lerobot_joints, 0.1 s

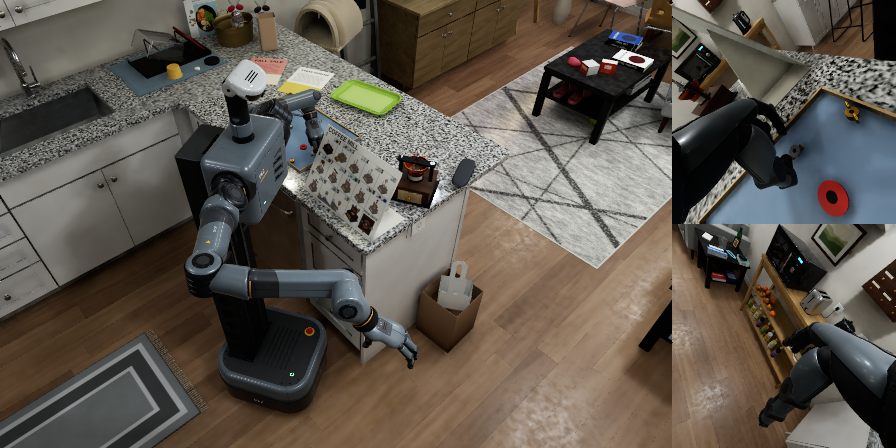R joints 51 92 -51 98 86 -51 20, 627 -446 314, 0 0 -100, 100 7 0, 96, tips 16 -13 122, 29 106 123, 6 107 124, -18 107 121. L joints -51 36 50 85 98 -91 -106, 34 619 43, 0 0 -100, -70 72 0, 18, tips 17 -23 108, 26 -70 109, 6 -44 75, -13 -40 66. Torso joints 840. Base. Camera 739 -1152 1494, -23 66 -71, 95 30 -2
{"right_j1.pos": 51.4, "right_j2.pos": 92.5, "right_j3.pos": -51.4, "right_j4.pos": 97.8, "right_j5.pos": 85.8, "right_j6.pos": -51.1, "right_j7.pos": 19.5, "right_grip.pos": 100, "right_thumb_x.pos": 16.5, "right_thumb_y.pos": -12.9, "right_thumb_z.pos": 121.8, "right_index_x.pos": 29.1, "right_index_y.pos": 106.0, "right_index_z.pos": 123.5, "right_middle_x.pos": 5.6, "right_middle_y.pos": 106.8, "right_middle_z.pos": 124.4, "right_ring_x.pos": -18.0, "right_ring_y.pos": 106.9, "right_ring_z.pos": 121.0, "left_j1.pos": -50.9, "left_j2.pos": 36.4, "left_j3.pos": 50.5, "left_j4.pos": 85.0, "left_j5.pos": 98.0, "left_j6.pos": -91.2, "left_j7.pos": -105.5, "left_grip.pos": 18, "left_thumb_x.pos": 17.1, "left_thumb_y.pos": -22.6, "left_thumb_z.pos": 107.5, "left_index_x.pos": 26.0, "left_index_y.pos": -69.6, "left_index_z.pos": 109.4, "left_middle_x.pos": 5.6, "left_middle_y.pos": -43.7, "left_middle_z.pos": 74.7, "left_ring_x.pos": -13.1, "left_ring_y.pos": -39.9, "left_ring_z.pos": 66.4, "t1.pos": 840.4, "forward.pos": 0.0, "left.pos": 0.0, "turn_left.pos": 0.0}

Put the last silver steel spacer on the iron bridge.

{"right_j1.pos": 51.4, "right_j2.pos": 92.5, "right_j3.pos": -51.4, "right_j4.pos": 97.8, "right_j5.pos": 85.8, "right_j6.pos": -51.2, "right_j7.pos": 19.6, "right_grip.pos": 100, "right_thumb_x.pos": 16.7, "right_thumb_y.pos": -12.4, "right_thumb_z.pos": 122.0, "right_index_x.pos": 29.4, "right_index_y.pos": 106.5, "right_index_z.pos": 123.1, "right_middle_x.pos": 5.6, "right_middle_y.pos": 106.8, "right_middle_z.pos": 124.5, "right_ring_x.pos": -17.6, "right_ring_y.pos": 106.9, "right_ring_z.pos": 121.0, "left_j1.pos": -49.6, "left_j2.pos": 36.5, "left_j3.pos": 49.3, "left_j4.pos": 83.1, "left_j5.pos": 97.2, "left_j6.pos": -90.8, "left_j7.pos": -107.0, "left_grip.pos": 19, "left_thumb_x.pos": 17.2, "left_thumb_y.pos": -23.0, "left_thumb_z.pos": 107.5, "left_index_x.pos": 26.2, "left_index_y.pos": -69.7, "left_index_z.pos": 109.4, "left_middle_x.pos": 5.6, "left_middle_y.pos": -43.8, "left_middle_z.pos": 74.1, "left_ring_x.pos": -13.1, "left_ring_y.pos": -39.9, "left_ring_z.pos": 66.5, "t1.pos": 840.4, "forward.pos": 0.0, "left.pos": 0.1, "turn_left.pos": 0.0}
